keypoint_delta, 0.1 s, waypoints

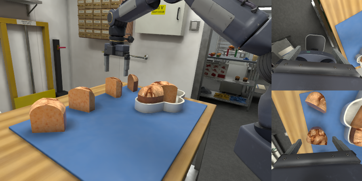R -80 161 756, 0 100 0, 80 0 -59, 107. L 166 -36 81, 0 100 0, -39 0 92, 110. Base. Camera 281, 2 31 95, 100 -7 0

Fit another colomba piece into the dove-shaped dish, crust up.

R498502501498499501499500501 L500500499 B500500500
